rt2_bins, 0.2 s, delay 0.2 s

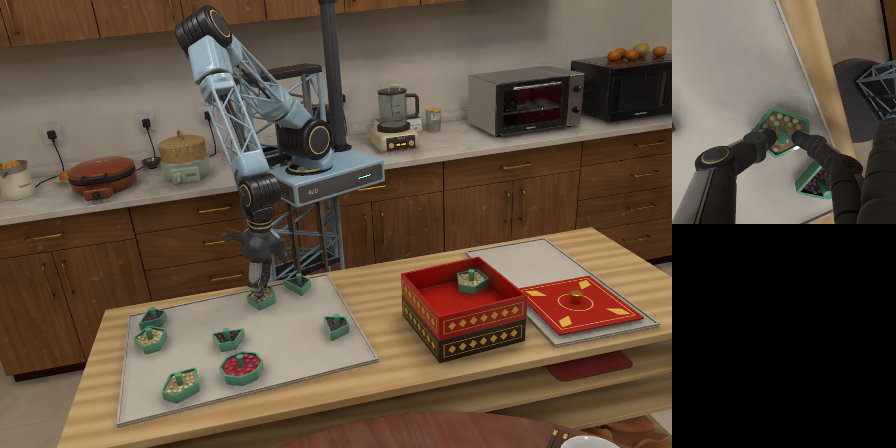R 410 -373 56, -15 -7 -99, -72 70 6, 20, tips 0 -22 176, 30 122 160, 0 21 178, -30 125 157. Base. Camera 1674 -870 782, -79 47 -39, 54 84 -9

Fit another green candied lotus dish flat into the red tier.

0 128 128 128 128 128 128 255 128 129 128 128 127 129 128 124 127 128 127 129 128 128 128
